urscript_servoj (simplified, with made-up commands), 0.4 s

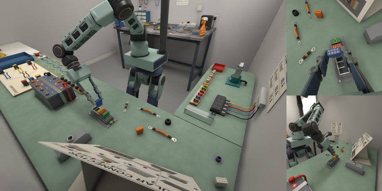R joints -32 56 -59 103 82 89 34, 525 94 976, 2 63 -78, 100 -5 -1, 34. Torso joints 408. Base. Camera 779 624 1406, -60 -50 -62, -61 79 -4
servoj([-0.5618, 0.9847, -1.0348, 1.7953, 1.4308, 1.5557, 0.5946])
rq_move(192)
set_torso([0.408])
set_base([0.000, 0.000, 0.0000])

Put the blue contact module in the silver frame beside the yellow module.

servoj([-0.5016, 1.0543, -0.9934, 1.7471, 1.4536, 1.5538, 0.5328])
rq_move(214)
set_base([0.000, 0.000, -0.0001])
